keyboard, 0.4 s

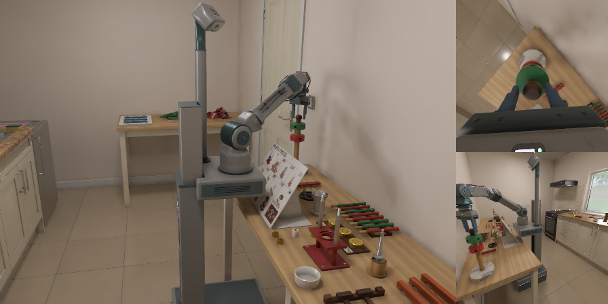R 419 418 2132, -1 100 0, 88 1 -47, 54. Base. Camera 760, 0 29 96, 100 -1 0

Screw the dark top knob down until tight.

> s1 x40
